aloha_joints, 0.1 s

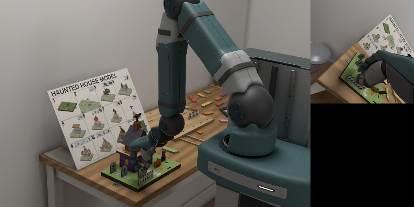R joints 101 43 140 -45 -10, -5 -395 877, -12 -6 -99, -4 -100 6, 14, tips 15 32 124, 21 61 125, 4 61 125. Torso joints 729. Base. Camera 1074 470 1620, -75 -56 -35, -61 79 3
[1.756, 0.754, 2.452, -0.779, -0.179, 0.15, 0.015, 0.032, 0.124, 0.021, 0.061, 0.125, 0.004, 0.061, 0.125, 0.729, 0.000, 0.000, 0.000]

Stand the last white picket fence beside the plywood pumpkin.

[1.751, 0.716, 2.464, -0.752, -0.229, 0.15, 0.015, 0.031, 0.124, 0.021, 0.062, 0.125, 0.004, 0.062, 0.125, 0.729, 0.000, 0.000, 0.000]
